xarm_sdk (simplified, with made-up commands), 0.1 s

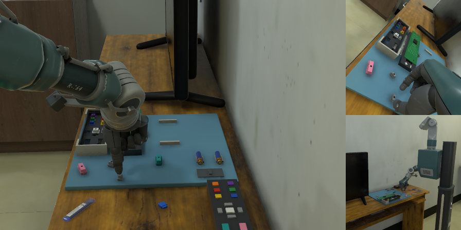R 410 -188 51, 2 6 -100, 30 95 6, 10, tips 15 29 125, 15 64 125, 7 44 74, -10 40 66, -22 39 59. Base. Camera 253 -1047 516, 27 88 -39, 95 -30 -1
arm.set_servo_cartesian([409.6, -188.2, 50.8, 176.4, -0.2, 162.6])
arm.set_gripper_position(88)
arm.move_thumb(15.1, 28.9, 124.8)
arm.move_index(15.4, 64.0, 125.4)
arm.move_middle(6.6, 43.5, 73.8)
arm.move_ring(-9.8, 40.1, 65.8)
arm.move_little(-21.6, 39.2, 59.4)
base.move(0.0, 0.0, 0.0)

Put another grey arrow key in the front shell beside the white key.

arm.set_servo_cartesian([409.1, -188.0, 33.5, 176.4, -0.2, 162.5])
arm.set_gripper_position(89)
arm.move_thumb(15.3, 28.8, 124.8)
arm.move_index(15.3, 64.4, 125.4)
arm.move_middle(6.6, 43.7, 73.1)
arm.move_ring(-9.9, 40.1, 65.3)
arm.move_little(-21.1, 39.2, 58.9)
base.move(-0.1, 0.1, 0.0)
